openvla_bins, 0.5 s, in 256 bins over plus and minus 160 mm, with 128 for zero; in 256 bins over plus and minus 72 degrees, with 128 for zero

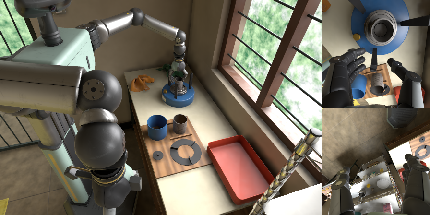R -97 226 496, -1 73 68, 12 -67 73, 126, tips 0 -75 145, 23 74 147, 0 74 147, -23 74 147. L 114 -197 1500, 0 74 67, 100 6 -6, 53, tips 0 37 145, 23 -34 146, 0 -34 147, -23 -34 146. Base. Camera 1089, 1 -73 -68

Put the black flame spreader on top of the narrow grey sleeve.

128 128 128 128 128 128 255 128 128 128 128 128 128 128 128 128 128 128 128 103 193 60 128 133 133 80 128 127 128 128 127 129 128 129 128 128 128 128 128 128 128
